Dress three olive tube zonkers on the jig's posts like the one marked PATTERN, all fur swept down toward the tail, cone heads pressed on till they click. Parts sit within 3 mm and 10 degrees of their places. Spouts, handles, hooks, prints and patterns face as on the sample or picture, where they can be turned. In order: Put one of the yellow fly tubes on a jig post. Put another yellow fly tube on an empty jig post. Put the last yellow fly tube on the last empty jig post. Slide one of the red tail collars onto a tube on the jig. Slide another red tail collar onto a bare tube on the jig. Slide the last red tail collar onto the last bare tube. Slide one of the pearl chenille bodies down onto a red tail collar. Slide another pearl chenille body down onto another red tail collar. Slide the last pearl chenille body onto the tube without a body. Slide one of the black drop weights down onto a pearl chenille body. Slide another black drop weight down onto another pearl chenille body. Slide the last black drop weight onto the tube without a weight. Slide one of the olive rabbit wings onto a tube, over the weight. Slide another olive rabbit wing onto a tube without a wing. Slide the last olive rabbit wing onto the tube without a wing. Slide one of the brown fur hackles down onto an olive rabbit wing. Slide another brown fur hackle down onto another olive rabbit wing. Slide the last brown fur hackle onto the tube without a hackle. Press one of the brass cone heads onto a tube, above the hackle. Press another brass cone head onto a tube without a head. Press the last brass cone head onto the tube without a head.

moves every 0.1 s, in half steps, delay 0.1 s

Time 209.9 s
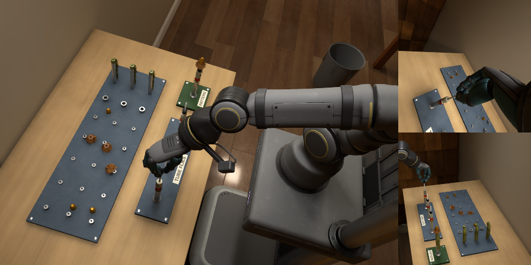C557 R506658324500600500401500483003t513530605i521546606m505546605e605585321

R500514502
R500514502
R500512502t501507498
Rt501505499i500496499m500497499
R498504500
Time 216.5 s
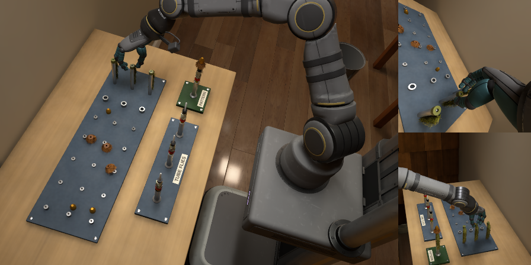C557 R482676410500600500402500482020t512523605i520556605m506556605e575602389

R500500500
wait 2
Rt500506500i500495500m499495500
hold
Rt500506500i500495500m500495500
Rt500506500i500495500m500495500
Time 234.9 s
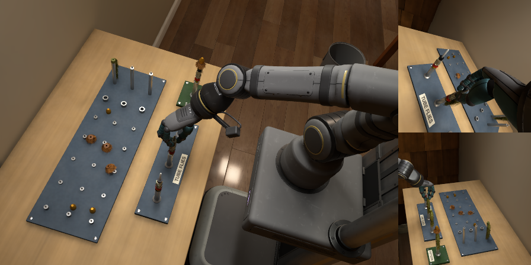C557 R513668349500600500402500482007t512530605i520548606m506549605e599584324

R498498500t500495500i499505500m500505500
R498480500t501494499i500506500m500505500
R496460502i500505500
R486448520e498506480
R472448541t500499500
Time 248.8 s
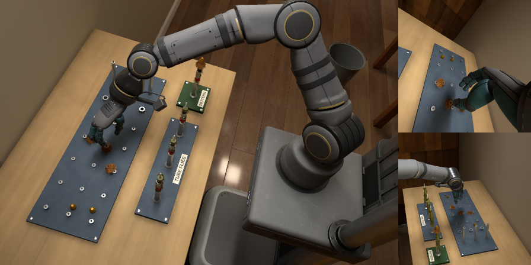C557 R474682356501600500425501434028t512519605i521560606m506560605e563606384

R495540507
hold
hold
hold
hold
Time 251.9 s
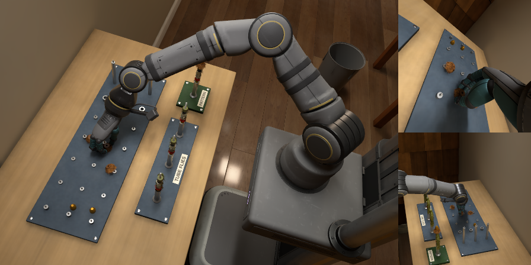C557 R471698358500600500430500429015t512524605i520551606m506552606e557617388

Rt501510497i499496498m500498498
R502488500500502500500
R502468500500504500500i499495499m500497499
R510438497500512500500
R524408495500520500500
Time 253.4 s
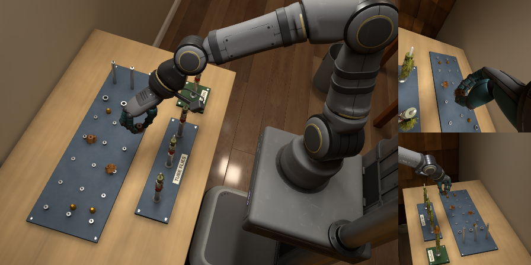C557 R493663353500600500407500463013t512526604i520551606m506552605e587584366

R530476495498512500500
R532480494500512500500
R543482491500514498500
R553478490500516498500
R563468487500518498500e588508544
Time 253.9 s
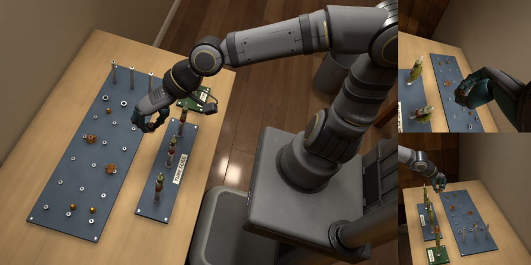C557 R500659351501600500404501470013t512526604i520551606m506552605e594581356

R563466489500518502500e589512540
R561480489500516502500e578514533
R547494493500512502500e557512522
R530500495500508500500e534508512
hold
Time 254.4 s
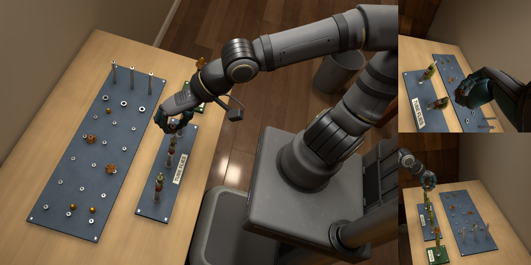C557 R512655349500600500402500481013t512526604i520551606m506552605e610583364

hold
R500500500500500498500
hold
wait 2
R498504500
R498510500m499496498
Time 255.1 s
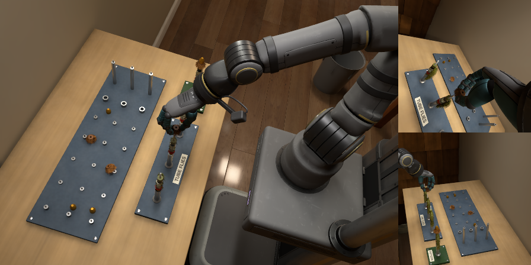C557 R513655349500600500402500482013t512526604i520551606m506552605e612584364

R498514498
R498516498e494500505
R498514498e495502507
R498514500e495502509
R500514502
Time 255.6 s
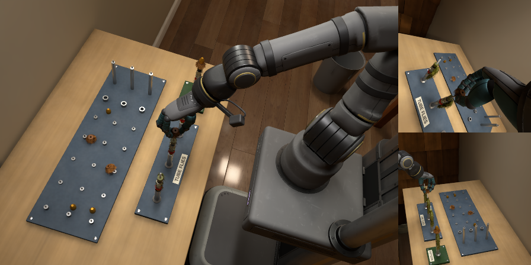C557 R513658349500600500402500482012t512526604i520551606m505552605e611583365

R500516500
R500516502
R498516500
R498516502
R498516502
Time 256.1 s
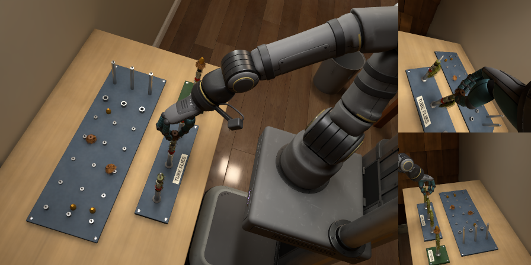C557 R513661349500600500402500482012t512526604i520551606m505552605e609583365

R498516502
R500514500
R500516500
R500512502
hold
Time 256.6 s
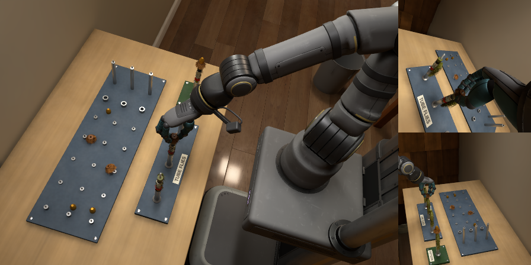C557 R513664349500600500402500482012t512526604i520551606m505552605e608583364

hold
Ri500495498m500497499
hold
hold
hold
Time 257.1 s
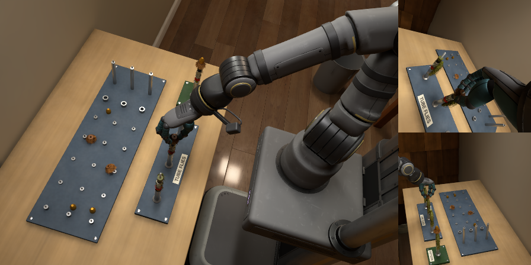C557 R513665349500600500402500482012t512526604i521550605m505552605e607583364

R498500500
hold
R498502500
hold
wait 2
Rt501507499
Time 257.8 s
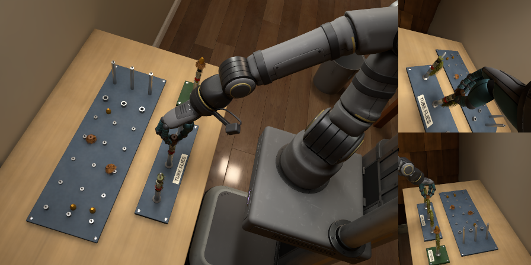C557 R513665349500600500402500482012t512526604i521550605m505552605e607583364

Rt501503500i499498500m500499500
R498502502t500500499i500501500m500501500
Rt500499500
Rt500499500i500502500m500502500
Rt500498500i500502500m500502500
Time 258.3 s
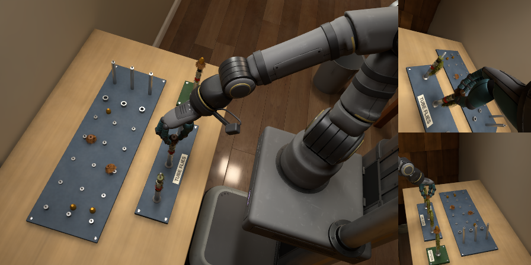C557 R512665349500600500402500482015t512524604i521551606m505553605e607583364

R500496500t500497500i500503500m500503500
R500476500t501495500i500507500m500505500
R498454500m500505500
R494434501498498500500t501498500
R486430500498494498500
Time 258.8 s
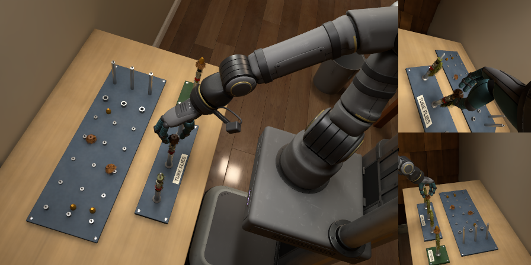C557 R512663349500600500402500482026t512520605i521558606m505558605e608583365

R458454499491486493500i499500500
R431488496487480487500e413490492
R417514493485474488500e387490482
R419522495485474490500e391502498
R427524496485474492500e402524539
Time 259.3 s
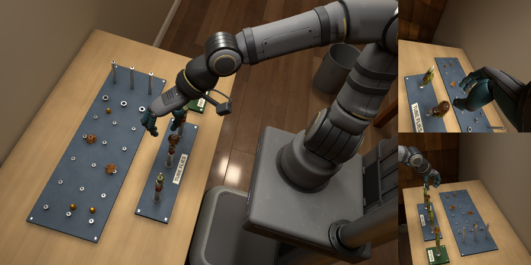C557 R504656348506600494404505473028t513519605i520559606m505560605e600583366

R429536498483472490500e396548576
R427550496482468486500e384572592
R423564495480464482500
R423570495480462482500
R427576494478460480500
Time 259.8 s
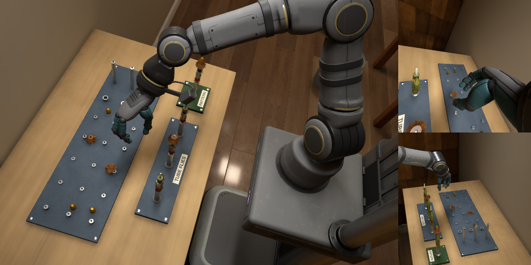C557 R490662346516597484412507453028t513519605i520559606m505560605e578592378

R429578494478460482500
R433588493478460482500
R437598495478462482500
R451598495480468484500
R468590498485474488500
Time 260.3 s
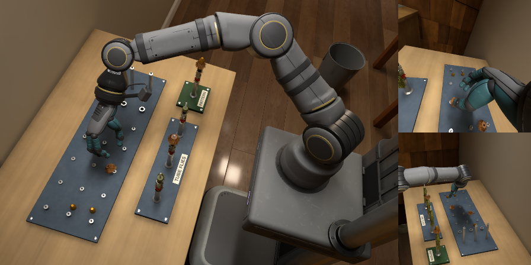C557 R476678345534591477430508429028t513519605i520559606m505560605e553618384

R484564500489484493500
hold
hold
hold
hold
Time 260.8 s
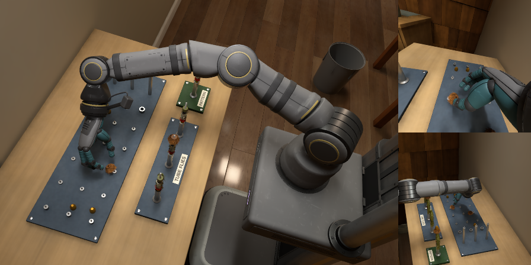C557 R473690344542587474439506421028t513519605i520559606m505560605e543634378

hold
hold
hold
R502498502
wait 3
R502512498t500502500i500498500m500498500
R504524498t500504499i500497499
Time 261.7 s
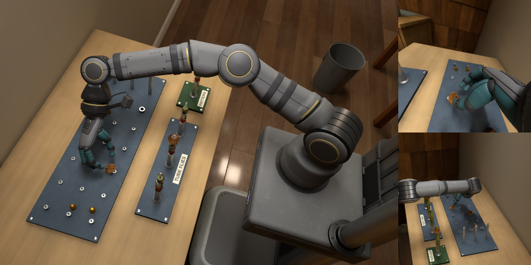C557 R473690344542587474439506421028t513519605i520559606m505560605e544633379

R506532495t501508499i500496499m500497499
R508532497t500501500i501500500m500499500
R508526495t500498500i500501500
R509522495
Ri500501500
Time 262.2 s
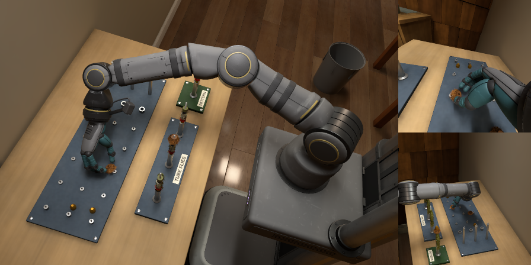C557 R474695344542587474439506421021t513523604i520557605m505557605e544635380

hold
R502502500
hold
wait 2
Rt500502500i500498500m500497500
Rt500504500i500496500m500495500
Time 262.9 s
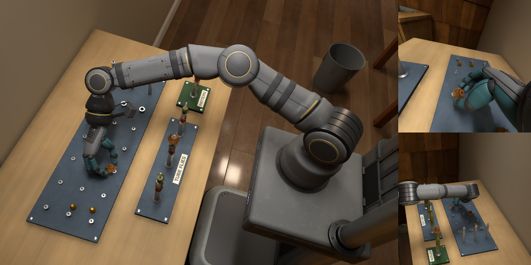C557 R474697343542587474439506421024t513521604i520558605m505557605e544635380

Ri500496500m500495500
Rt500503500i500496500m500495500
Rt500503500i500496500m500495500
Rt500498500i500495500m500495500
Rt500502499i500499499m500499499
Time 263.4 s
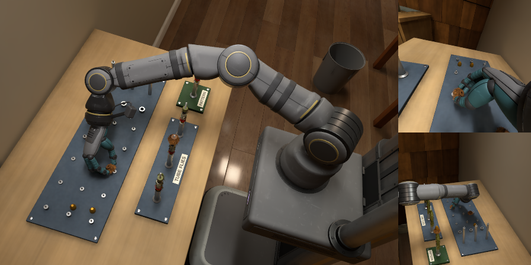C557 R474697343542587474439506421015t513524604i520552605m505551606e544635380

Rt501507498i499499499m500499498
hold
R500494502t500507499i499498500m500498499
R498484502
R500466502500502502500m500497499
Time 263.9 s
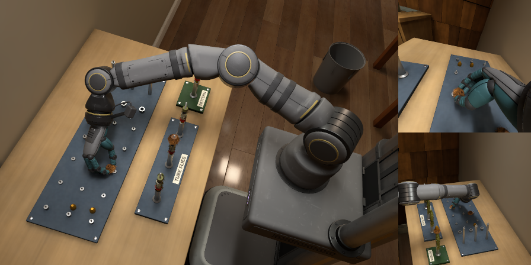C557 R474697343542587474439506421014t513525604i520553605m505551605e544635380

R504446500504508504500i500496499m500496499
R513422492511518509500
R525404487515526512500
R536400480520532516500
R546404477520536516500
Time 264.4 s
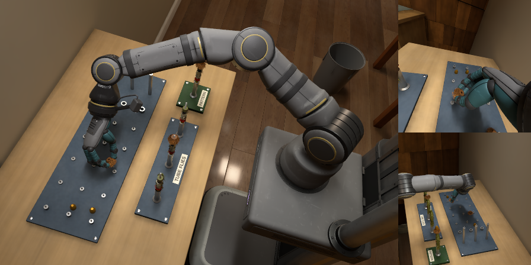C557 R476684342535590476431507428013t513525604i520552605m506550605e549624383

R551414472522538516500e597372483
R555422472522538516500
R559428467522538518500
R560432465522536518500
R566434462522538518500
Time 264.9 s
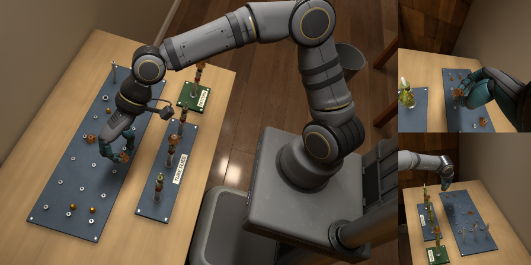C557 R485667337518597483414507449013t513525604i520551605m506550605e568598379

R566438462522536516500
R559452467517530512500
R545472475513522509500e573460397
R534486482511516505500e552480440
R530490484508512503500e540492481
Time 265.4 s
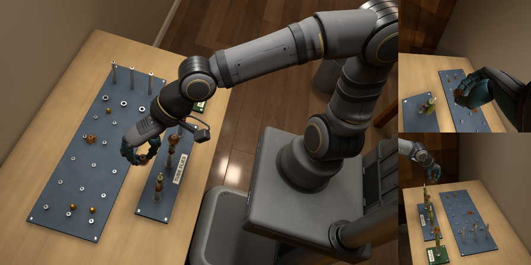C557 R497657330506600493405503469013t513525604i520551605m506550605e589582357

R530486484506510503500t501506498e536498512
R530482484506510503500e535500524
R532482482507512505500e535502526
R536492480509514507500e535502524
R534498480507512507500e528502517
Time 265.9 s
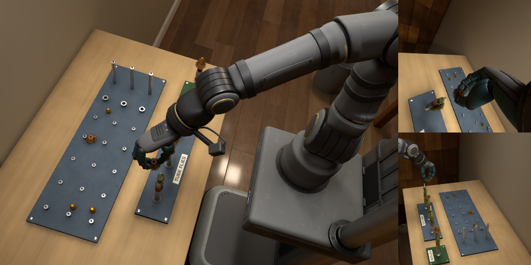C557 R503655327503600497403502477013t513525604i520551605m506550605e596581357

Re517502510
R509500493502504502500
hold
hold
hold
